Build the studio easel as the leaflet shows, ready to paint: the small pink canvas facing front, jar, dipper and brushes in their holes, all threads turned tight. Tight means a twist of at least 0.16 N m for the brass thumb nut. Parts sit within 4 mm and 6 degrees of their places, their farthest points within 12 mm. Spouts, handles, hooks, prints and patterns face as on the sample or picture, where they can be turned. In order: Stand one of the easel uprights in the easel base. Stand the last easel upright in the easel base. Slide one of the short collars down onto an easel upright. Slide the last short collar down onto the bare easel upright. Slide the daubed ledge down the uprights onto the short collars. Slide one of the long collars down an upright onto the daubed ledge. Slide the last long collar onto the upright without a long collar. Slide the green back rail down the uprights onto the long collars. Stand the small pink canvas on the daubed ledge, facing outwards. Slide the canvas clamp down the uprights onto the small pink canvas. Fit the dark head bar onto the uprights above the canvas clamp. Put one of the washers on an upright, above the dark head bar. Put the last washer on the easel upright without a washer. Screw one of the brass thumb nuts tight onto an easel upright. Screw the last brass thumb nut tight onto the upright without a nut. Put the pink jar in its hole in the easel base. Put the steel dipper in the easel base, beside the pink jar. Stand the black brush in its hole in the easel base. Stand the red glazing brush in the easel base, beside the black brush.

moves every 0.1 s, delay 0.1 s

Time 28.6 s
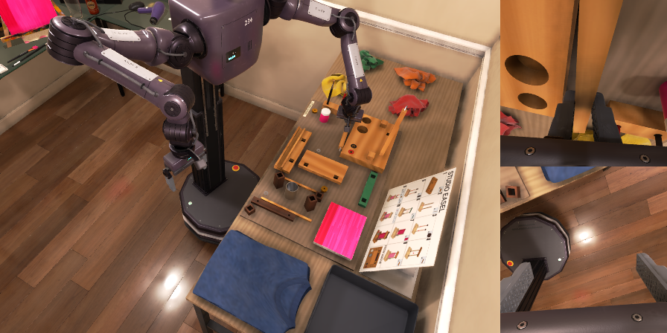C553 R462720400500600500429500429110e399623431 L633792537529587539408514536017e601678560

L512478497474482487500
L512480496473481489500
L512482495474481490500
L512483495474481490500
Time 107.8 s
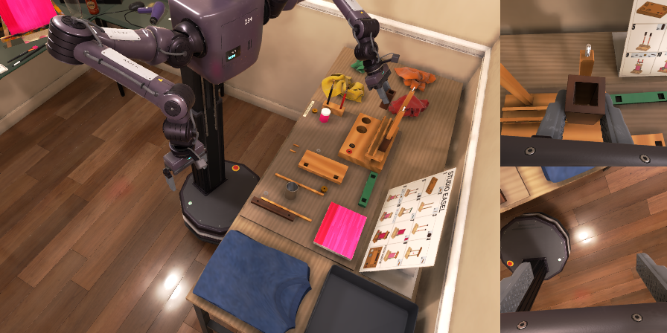C553 R462720400500600500429500429110e399623431 L650725501556573461442501419032e588661600

L534472522499494499500
L524479516499496499500
L513487510500497500500
L505493505
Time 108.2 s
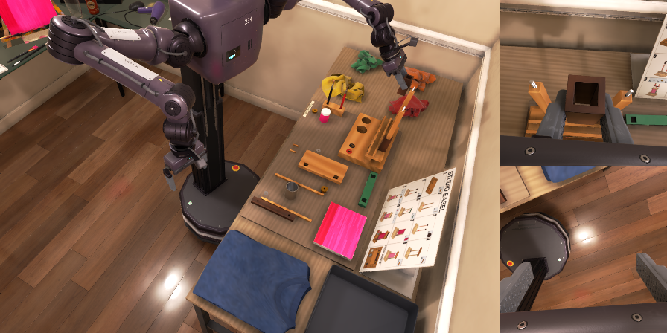C553 R462720400500600500429500429110e399623431 L663715509559572464449500414032e588659601

L501497501
hold
hold
hold
hold
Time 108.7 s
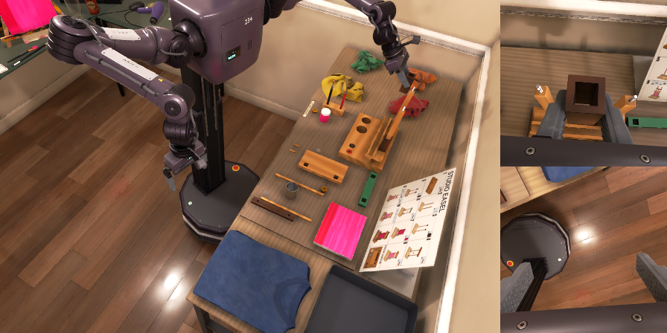C553 R462720400500600500429500429110e399623431 L665714510559573465450500414032e588659601

L505500505
L512500510
L522500517
L529501521499500499500
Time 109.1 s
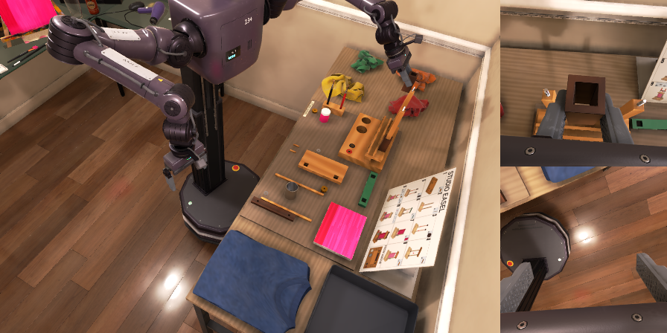C553 R461720400500600500429500429110e399623431 L669714512559573465449500414032e588659601

L526504519
L518507514
L508511507
L501514503
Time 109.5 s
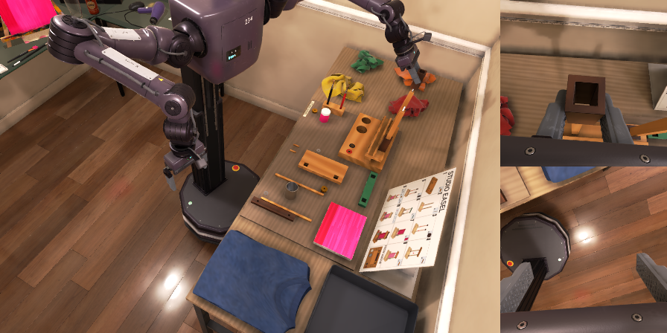C553 R462720400500600500429500429110e399623431 L680717519560572465450499414032e588660600

L498513500
L498511500
L498507500
L499504500
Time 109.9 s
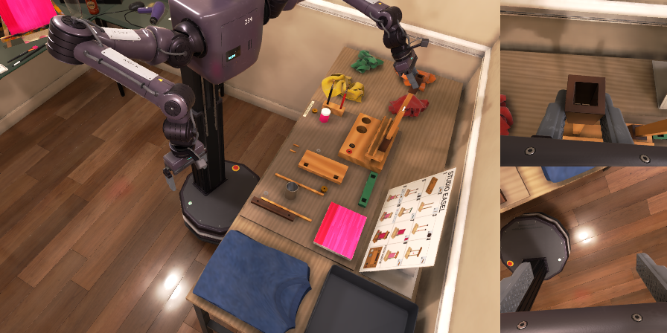C553 R462720400500600500429500429110e399623431 L680723519560572465450500414032e589660600

hold
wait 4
L498498500
hold
hold
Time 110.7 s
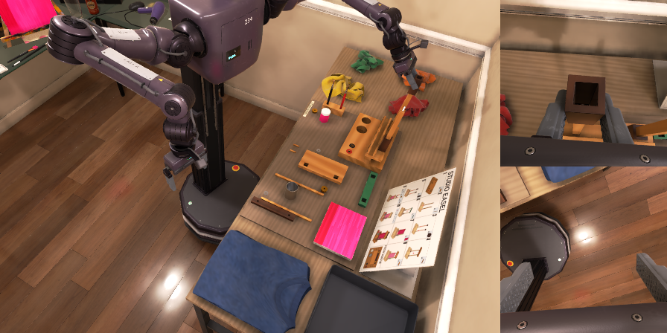C553 R462720400500600500429500429110e399623431 L680723519560572465450500414032e589661600

hold
L498503500
L498509500
L498516501
L498522502
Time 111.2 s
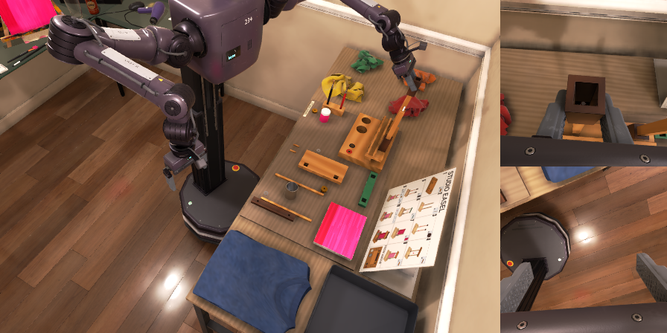C553 R462720400500600500429500429110e399623431 L680726519560572465450500414032e589661600

L497527502
L497531501
L497535501
L498539501
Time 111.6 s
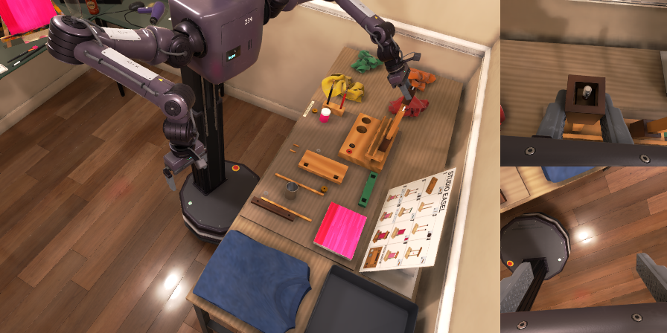C553 R462720400500600500429500429110e399623431 L679740519560572465450500414032e589663598

L498542501
L499544500
L499545500
L498544500
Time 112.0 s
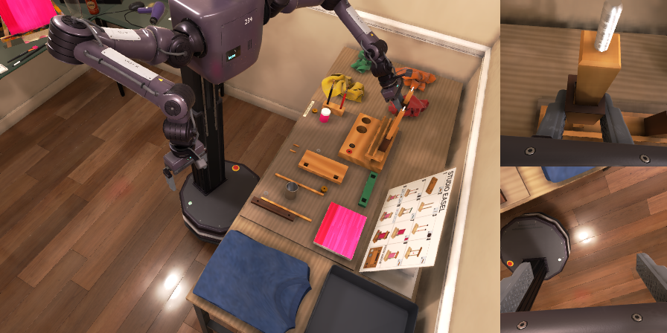C553 R462720400500600500429500429110e399623431 L679759520560572465449500414032e592670593

L498540500
L498534500
L499524500
L499515499500500500500
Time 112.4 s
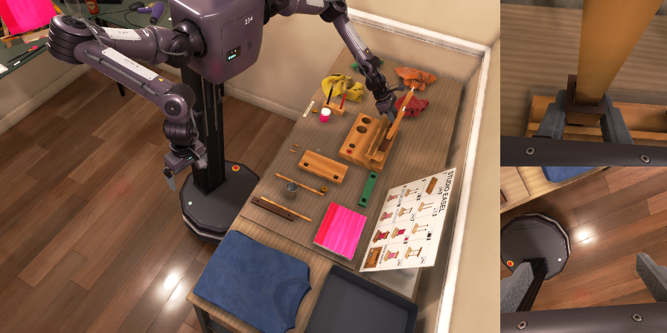C553 R462720400500600500429500429110e399623431 L679777520560572465450500414032e593679587

L499508499
L499504499
hold
L499500500500500500519
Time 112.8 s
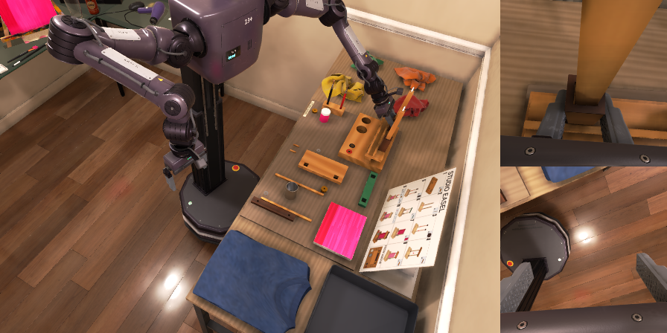C553 R462720400500600500429500429110e399623431 L679780520560572465450500414032e593682584

hold
hold
hold
L499499500
hold
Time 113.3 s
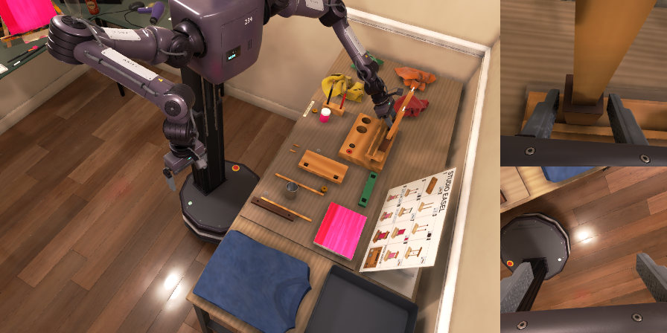C553 R462720400500600500429500429110e399623431 L679780519560572465449500414051e593683584

hold
hold
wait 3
L500499501
hold
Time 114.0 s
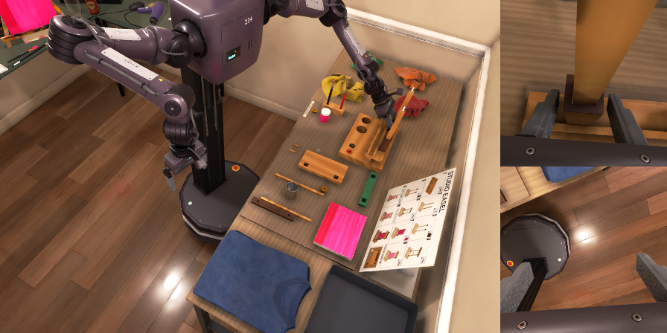C553 R462720400500600500429500429110e399623431 L679780519560572465450500414051e593682584

hold
hold
L494494503
L488487507
L482479515500497501500
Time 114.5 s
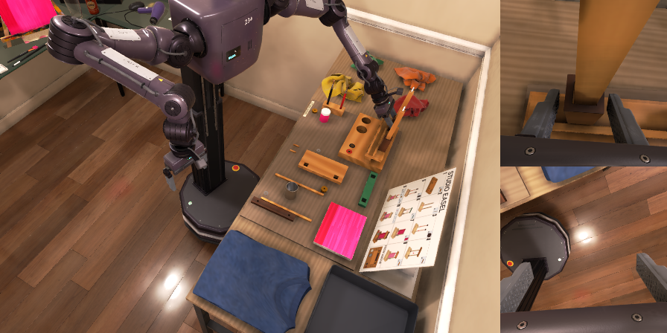C553 R462720400500600500429500429110e399623431 L678779520560572465449500414051e593682585

L476473522499493504500
L474472532499486508500
L473476541500479512500
L472479546500473514500
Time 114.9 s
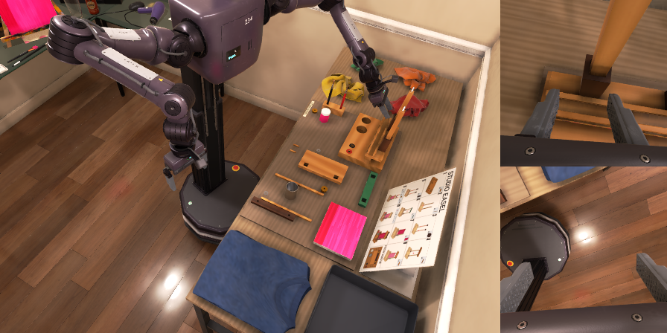C553 R462720400500600500429500429110e399623431 L669769530559576472460497408051e589670597

L471481549500470514500
L468481548501467513500
L465482546502465512500
L463486545502465511500
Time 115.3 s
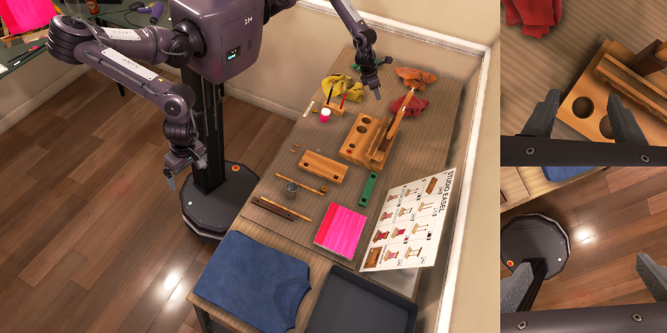C553 R462720400500600500429500429110e399623431 L657760551549587497505494400051e584659605

L463489545503466510500
L467491544503472508500
L473493541503478505500
L481496532502486503500e492494507
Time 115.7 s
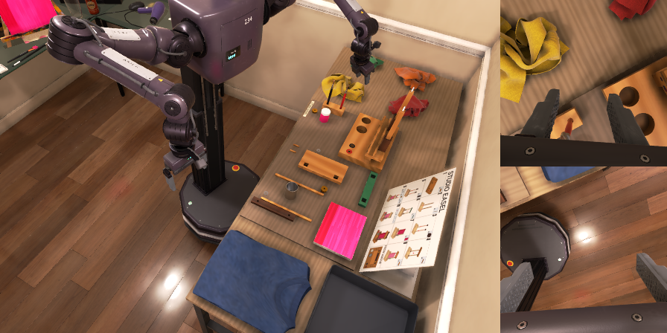C553 R462720400500600500429500429110e399623431 L643755571533592521551501414051e581654608

L489497521501494502500e492496506
L495498510
hold
L499500500500500500500
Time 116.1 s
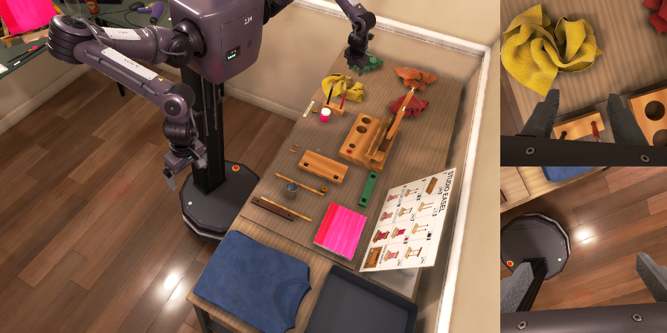C553 R462720400500600500429500429110e399623430 L638754581527593526561504421051e578651611

hold
B500499499
B503495491
B508488476
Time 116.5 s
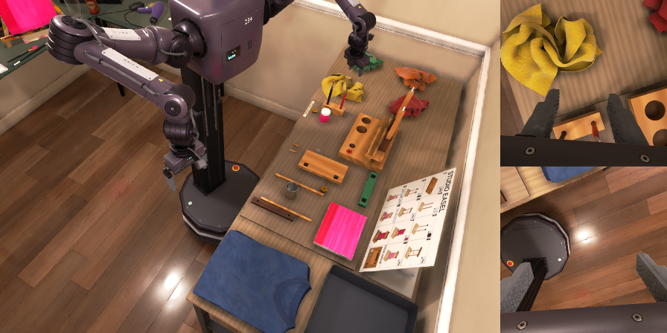C553 R462720400500600500429500429110e399623430 L638754581527593526561505421051e578651611

B512480460
B516472447
B519467439
B520465435
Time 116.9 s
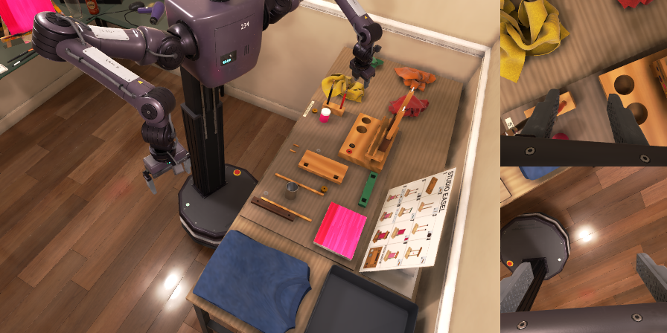C553 R445720394500600500422500438110e386623430 L641755554529593523552504415051e584651590

B519465435
B517468440
B515474450
B511482464
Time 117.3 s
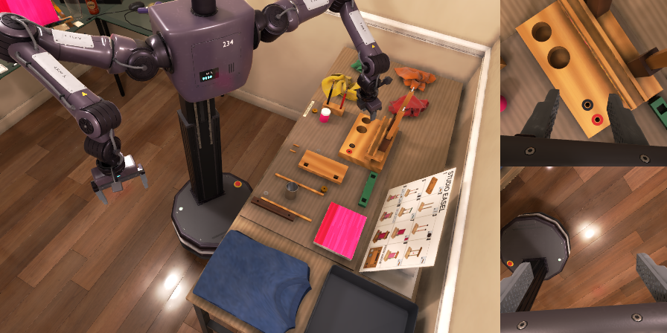C553 R413721385500600500411500454110e363623434 L636754503533593517534505406051e588651551

B506490480
B503496491
B506496486
B514490471
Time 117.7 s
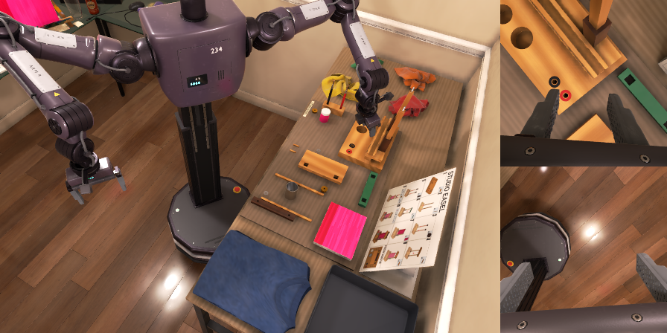C553 R401721384500600500408501461110e355623436 L632754485535593514527505404051e588651536

B522483454
B528478442
B531475435
B532474434
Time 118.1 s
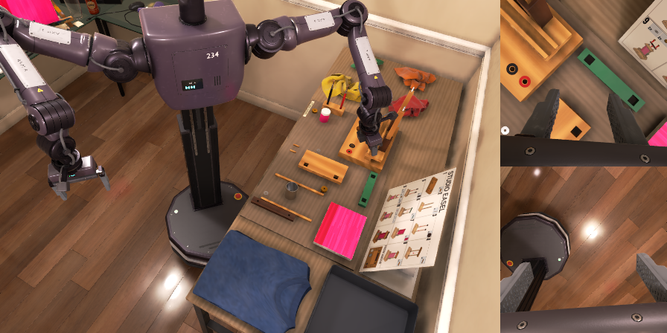C553 R385720384500600500404500473110e345623440 L628754454536593509515504401051e590651509

B530475437
B527478444
B521483455
B513489470
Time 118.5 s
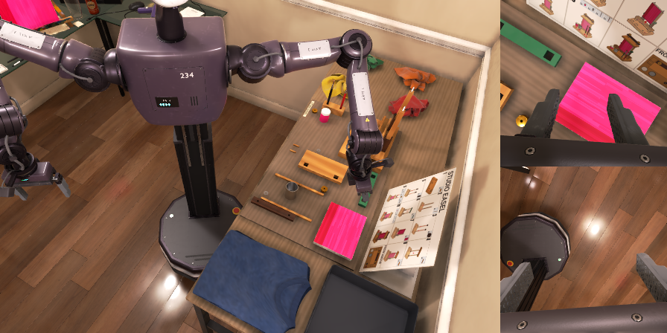C553 R357721383500600500400500493110e330623448 L609754405537593503495505400051e584651468

B506495486
hold
hold
hold
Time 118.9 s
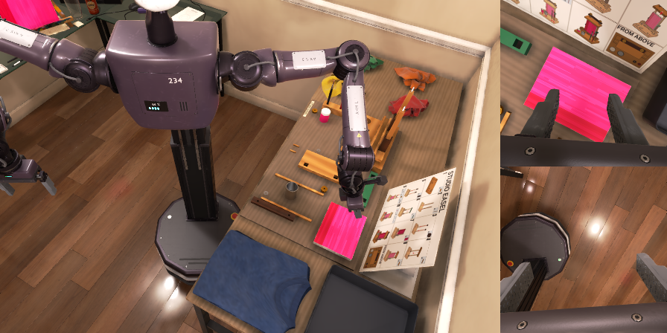C553 R350721385500600500400500498110e327623451 L602754393538593500490505401051e580651457

hold
hold
hold
hold
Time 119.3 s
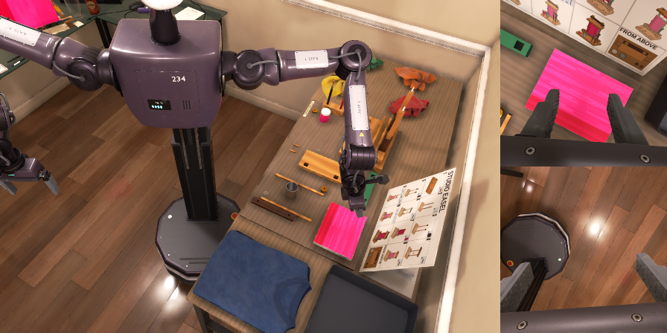C553 R351720386500600500400500498110e327623450 L604754393537593500490505401051e581651457

hold
hold
hold
R499504501e500505498 L499503500e500505499
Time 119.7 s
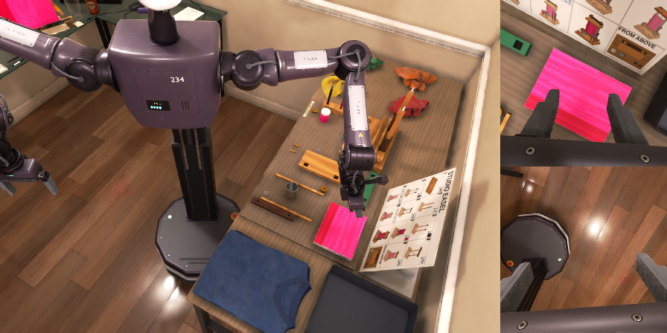C553 R350720386500600500400500498110e327623450 L603754393537593500490505401051e581651457

R499512501e500512498 L499511500e500513499
R499519501e499519498 L499518501e500519499
R499523501e499522497 L500522501e500521498
R499523501e499522498 L500522501e500521497
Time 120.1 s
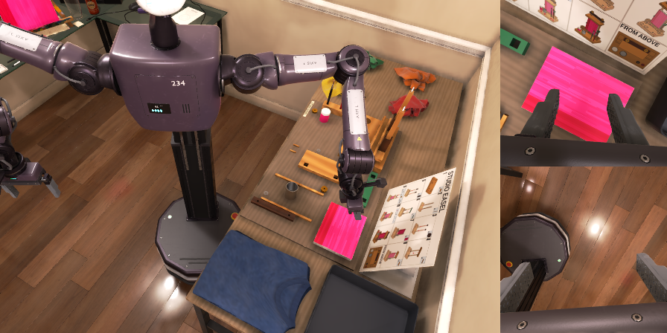C553 R351725385500600500400500498110e326628450 L603759393537593500490505401051e581656456

R499519501e500521499 L499519501e500521499
R499511501e501516501 L499512501e500518501
hold
R500500502
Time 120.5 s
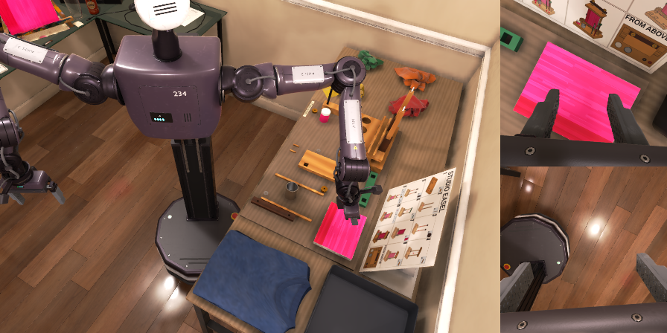C553 R350734385500600500400500498110e326636450 L603768393537593500490505401051e581665457

hold
hold
R499500501
L501500502499499500504
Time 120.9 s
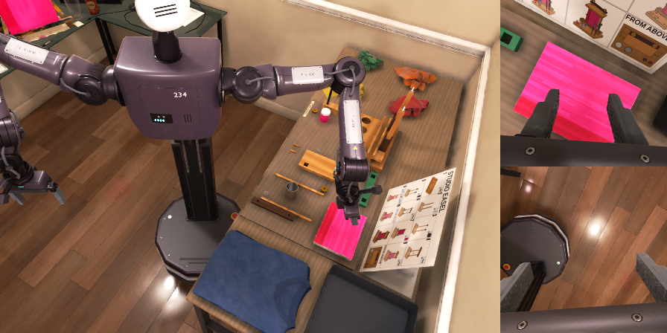C553 R351734385500600500400500498110e326637450 L603768393537593500490505401051e581665457

L505503506498495500500
L511507512497490500500
L519513518496483500500
L524518524496476499500
